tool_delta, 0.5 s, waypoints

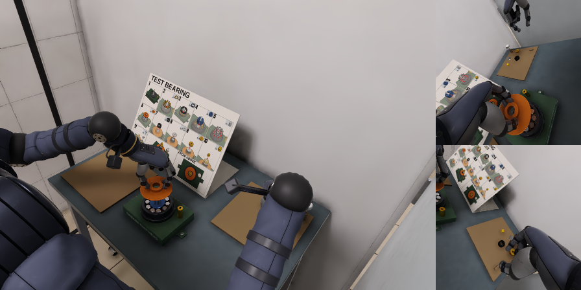R 151 557 445, 0 100 0, 18 0 98, 13, tips 15 27 124, 15 66 126, 7 44 74, -10 40 66, -21 39 59. L -136 595 571, 0 100 0, -97 0 -25, 31, tips 15 -23 124, 24 -69 125, 7 -69 125, -10 -42 56, -22 -42 51. Base. Camera 1568, 4 62 79, 100 -6 0

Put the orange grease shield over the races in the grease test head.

R501501500t500500500i500500500m500499499r500500499l500500500 L499501526501500500485t501485497i499508498m499505498r499500501l500500500 B500500500
